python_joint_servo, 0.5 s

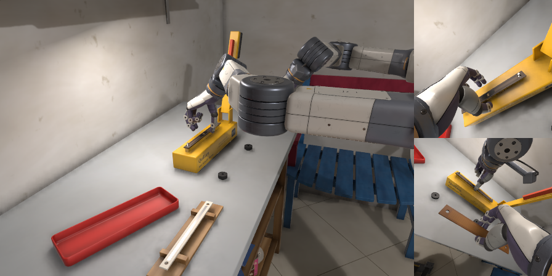R joints 88 32 -79 120 -124 96 -98, 500 -53 134, 0 0 -100, 100 3 0, 23, tips 15 26 124, 24 63 125, 6 63 125, -9 40 59, -20 39 54. L joints 92 15 -92 72 60 -71 64, 701 26 98, -1 -1 -100, -100 -3 1, 48, tips 15 -15 124, 24 -79 125, 6 -79 125, -10 -40 66, -21 -39 60. Torso joints 584. Base. Camera 225 806 475, 46 -78 -41, -87 -50 -3
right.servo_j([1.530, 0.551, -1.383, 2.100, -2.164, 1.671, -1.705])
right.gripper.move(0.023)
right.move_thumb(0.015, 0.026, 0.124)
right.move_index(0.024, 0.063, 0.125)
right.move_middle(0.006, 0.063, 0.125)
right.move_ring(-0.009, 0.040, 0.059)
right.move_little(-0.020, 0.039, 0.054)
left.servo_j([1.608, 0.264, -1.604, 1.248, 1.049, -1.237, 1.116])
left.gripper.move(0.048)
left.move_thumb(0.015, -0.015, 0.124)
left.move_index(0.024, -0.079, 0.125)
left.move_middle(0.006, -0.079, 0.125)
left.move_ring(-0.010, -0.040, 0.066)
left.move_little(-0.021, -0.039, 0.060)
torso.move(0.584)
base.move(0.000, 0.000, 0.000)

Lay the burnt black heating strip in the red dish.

right.gripper.move(0.008)
right.move_thumb(0.016, 0.045, 0.118)
right.move_index(0.022, 0.052, 0.122)
right.move_middle(0.006, 0.054, 0.121)
right.move_ring(-0.010, 0.040, 0.058)
right.move_little(-0.020, 0.038, 0.055)
left.servo_j([1.582, 0.261, -1.618, 1.250, 1.014, -1.223, 1.141])
left.gripper.move(0.033)
left.move_thumb(0.015, -0.022, 0.124)
left.move_index(0.024, -0.069, 0.125)
left.move_middle(0.006, -0.069, 0.125)
